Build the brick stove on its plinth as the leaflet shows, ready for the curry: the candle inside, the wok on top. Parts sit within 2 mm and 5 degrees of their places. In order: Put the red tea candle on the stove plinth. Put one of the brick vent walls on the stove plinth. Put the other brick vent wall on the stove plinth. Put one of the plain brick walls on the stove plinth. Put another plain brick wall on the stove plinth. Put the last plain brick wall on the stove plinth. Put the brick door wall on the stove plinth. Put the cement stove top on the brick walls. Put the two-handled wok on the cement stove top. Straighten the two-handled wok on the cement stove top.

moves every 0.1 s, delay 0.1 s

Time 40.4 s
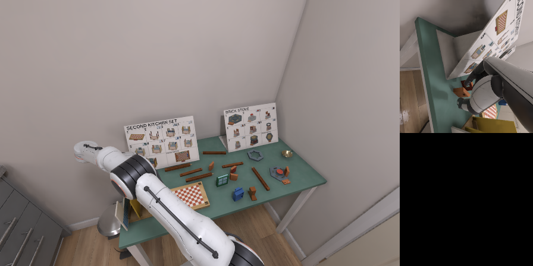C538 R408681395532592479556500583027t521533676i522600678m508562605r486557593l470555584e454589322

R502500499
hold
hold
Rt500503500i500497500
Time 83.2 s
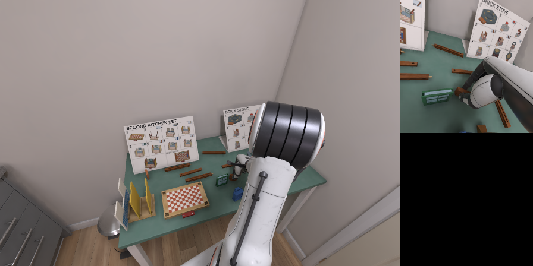C538 R550681396480598505522500598000t522550676i523578678m509562602r486557591l470556581e535536304

Rt501515496i502484495m500500495r500500496l501501496
Rt501514496m500500496r499500496
Rm500500496r499500496l500501497
Ri503484494m500500496r500501496l500500497
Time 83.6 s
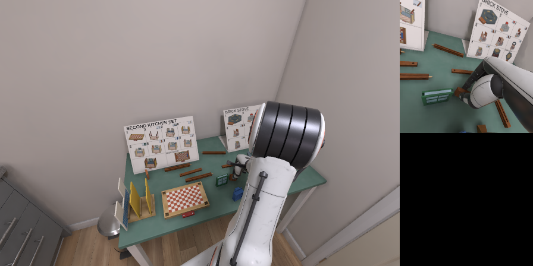C538 R550681396480598505522500598000t521550676i523577679m509562596r486557586l470557577e535536304

R499496499m500500496r500501496l500501497
R499490499m500500496r500501496l500501497
R502480499500499498500
R506470500499497494500i502485494m500501497r499502498l500501498
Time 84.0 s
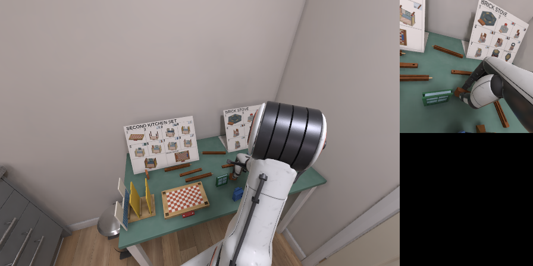C538 R550675396482598504521499598000t521550676i523577679m509562591r486558581l469558573e534535300

R515463501499498490500
R527464504500499488500m500502498r500502498l500501499
R537469506500501490500
R544478508499504494500
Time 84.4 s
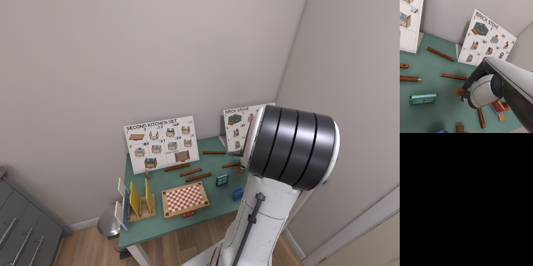C538 R564661398497600504521496598000t521550676i523577678m509564589r486560580l469560572e530532291

R549486510499506497500
R551495510498508498500
R553498511498509499500
R552499511499510499500
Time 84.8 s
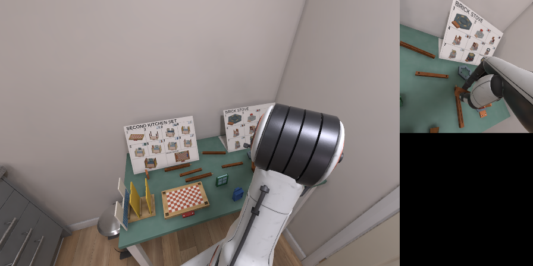C538 R584659402498600502531499595000t521550676i523577678m509564589r486560579l469560572e536534297

R552500511500511499500
R550500511501511499500
R551499512501512500500t503515496r499501500
R551499512502514501500
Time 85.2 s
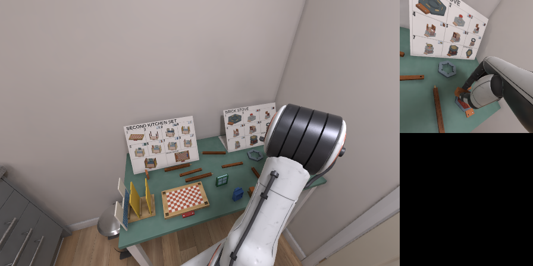C538 R610659408497600502549500587000t521550676i523577678m509564589r486561580l469560572e545539305

R548500512504515502500
R542501512506516504500
R534502511506516505500
R525505509506515506500
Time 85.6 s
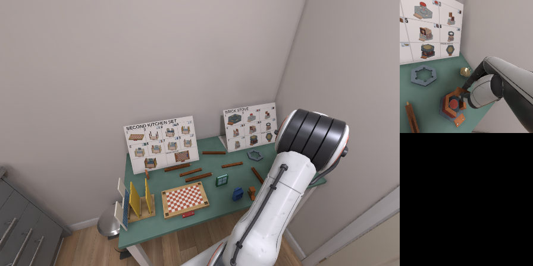C538 R625659413490599509566499575000t521550677i523577678m509564589r485561580l469560572e554546311

R515509507506511505500
R506512504503506502500
R501510501501503500500
R499505500
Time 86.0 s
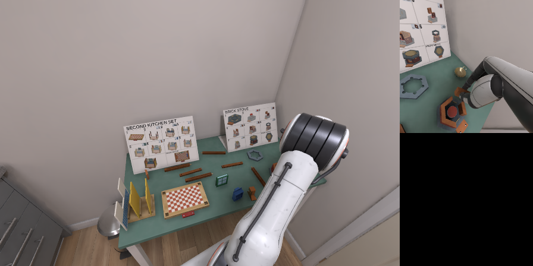C538 R630664416486598515574500567000t521550677i523577678m509564589r485561580l469560572e558549314

hold
R499498500501500499500
hold
R499499499
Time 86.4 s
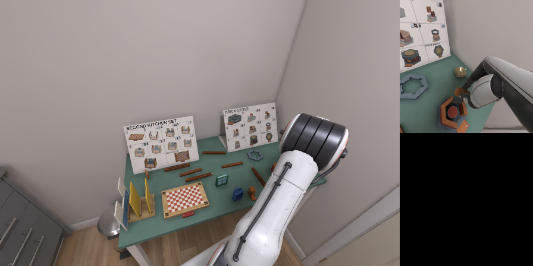C538 R630664416487598516574499567000t521550677i523577678m509564589r485561580l469560572e558549314

hold
R499504499
R499513499499498501500
R498520497
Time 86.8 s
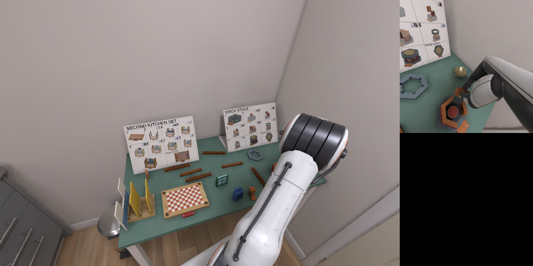C538 R630667416486598515573500568000t521550677i523577678m509564589r485561580l469560572e559550315

R497521495
R496518495
R496514496
R497511497
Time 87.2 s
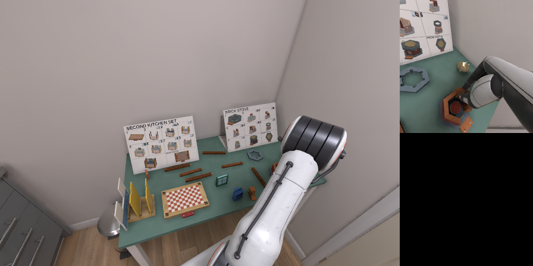C538 R628676414486598515573500569000t521550677i523577678m509564589r485561580l469560572e561552316

R498507499
R499504499
R499504499
R500503499
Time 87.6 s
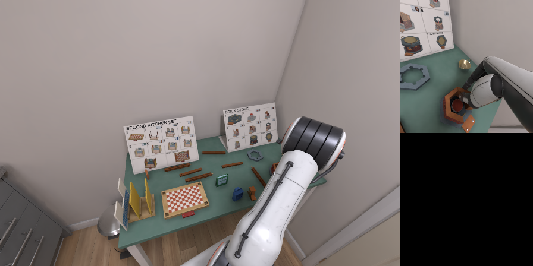C538 R628678414486598515573500569000t521550677i523577678m509564589r485561580l469560572e562553317

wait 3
Rt501508498i501493498
Rt501500500i500499500
Rt500499500i500501500
Rt500498500i500501500
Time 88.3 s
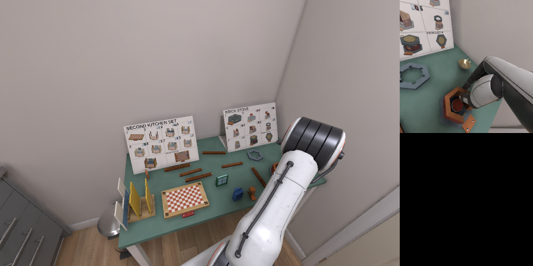C538 R628679414486598515573500569001t521549677i523579679m509564589r485561580l469560572e562553317

Rt500498500i500502500
Rt500498500i499503500
Rt500493500i498512500m500498506r500497504l501498504
Rm500499506r501496505l500498504
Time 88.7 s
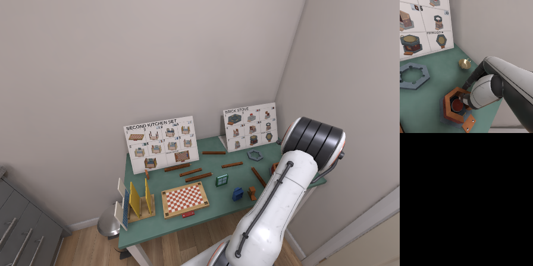C538 R628679414486598515573500569005t521546677i523581679m509564589r485561580l469560572e562553317

Rt500497500i499508500m499498511r500498509l501497508
Rm499500506r500499506l500499505
Rm499501505l500500504
Ri500499499m500500503r500500503l501500502
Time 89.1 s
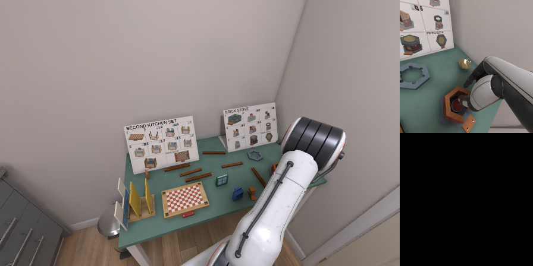C538 R628679414486598515573500569013t521542677i521592679m509562599r486557589l469557580e562553317

Rm500500503r500500503l501500502
Rm500500503r500500503l501500502
Rm500500503r500500503l500500502
Rm500500503l500499502
